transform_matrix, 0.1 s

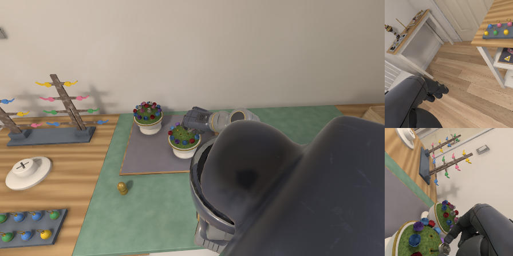R 326 -499 165, 41 -36 -84, 91 25 34, 7, tips 15 31 124, 15 62 125, 6 44 71, -10 40 63, -22 39 57. L 422 443 294, 0 0 -100, -100 0 0, 96, tips 15 12 123, 21 -106 124, 4 -106 125, -13 -107 122, -28 -104 102. Base. Head -60 43. Camera 73 -71 638, 36 -63 -68, -87 -50 0
right matrix: -0.092 0.907 0.411 0.326 0.898 0.254 -0.359 -0.499 -0.430 0.336 -0.838 0.165; gripper: 0.007; thumb: 0.015 0.031 0.124; index: 0.015 0.062 0.125; middle: 0.006 0.044 0.071; ring: -0.010 0.040 0.063; little: -0.022 0.039 0.057
left matrix: -0.001 -1.000 -0.002 0.422 -1.000 0.001 -0.002 0.443 0.002 0.002 -1.000 0.294; gripper: 0.096; thumb: 0.015 0.012 0.123; index: 0.021 -0.106 0.124; middle: 0.004 -0.106 0.125; ring: -0.013 -0.107 0.122; little: -0.028 -0.104 0.102
base: 0.000 0.000 0.000
head: -1.051 0.751

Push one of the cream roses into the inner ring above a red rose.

right matrix: -0.091 0.906 0.413 0.329 0.895 0.256 -0.365 -0.500 -0.436 0.337 -0.834 0.158; gripper: 0.004; thumb: 0.015 0.032 0.123; index: 0.015 0.061 0.125; little: -0.021 0.039 0.056
left matrix: -0.001 -1.000 -0.003 0.422 -1.000 0.001 -0.003 0.443 0.003 0.003 -1.000 0.294
head: -1.048 0.751
